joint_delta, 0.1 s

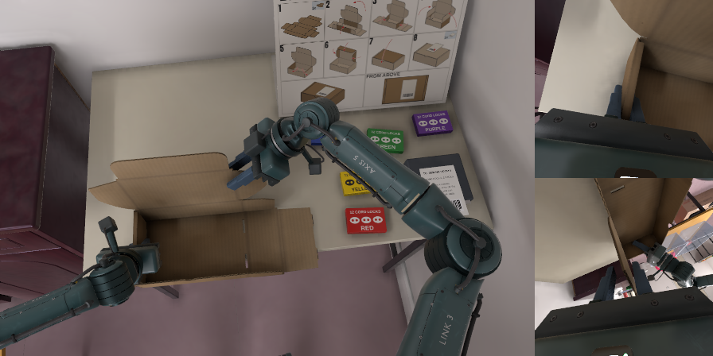R joints 82 50 -79 80 -54 71 -49, 536 -168 955, 2 73 -68, -96 20 19, 30. L joints 81 29 -102 106 45 -67 78, 505 61 802, 52 -10 -85, -20 -98 -1, 9. Torso joints 328. Base. Camera 210 -143 1709, 37 -10 -92, -30 -96 -1

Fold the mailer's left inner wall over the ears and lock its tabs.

R509550511554483486490505 L490492493494474499518497 B500500500
